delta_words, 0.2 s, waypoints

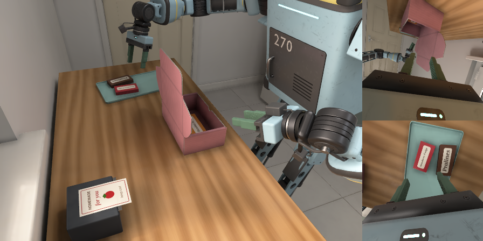R -189 450 1022, -20 96 -19, -78 -4 63, 71. L 163 376 517, -63 37 69, -74 -2 -67, 39. Base. Camera 1434, 1 60 80, 100 -1 0

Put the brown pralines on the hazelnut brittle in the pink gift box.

R left 49 down 12 away 19 tipnear 2 cw 9 tipleft 2 L up 1 tipaway 0 B500500500
